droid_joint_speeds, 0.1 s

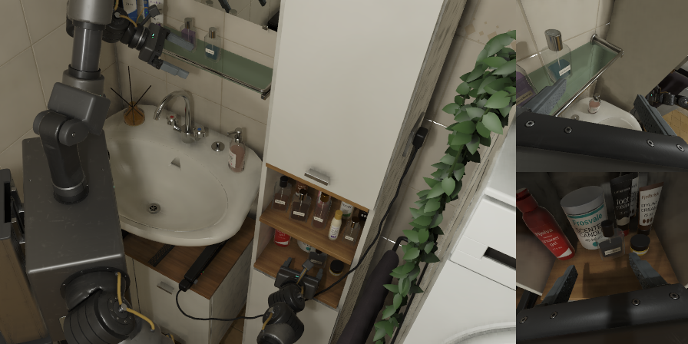R joints 42 19 -66 79 -17 -15 -133, 627 27 68, 54 71 -46, 80 -61 0, 84. L joints 165 14 93 141 84 17 -73, 373 452 525, 85 -27 -44, -31 -95 -1, 110. Torso joints 725. Camera 128 -850 1518, 24 64 -73, 96 -27 7

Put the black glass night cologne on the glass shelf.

[0.00, -0.16, -0.03, -0.30, 0.17, 0.14, -0.14, 0.24, 0.00, 0.00, 0.00, 0.00, 0.00, 0.00, 0.01, 0.00, -0.001]
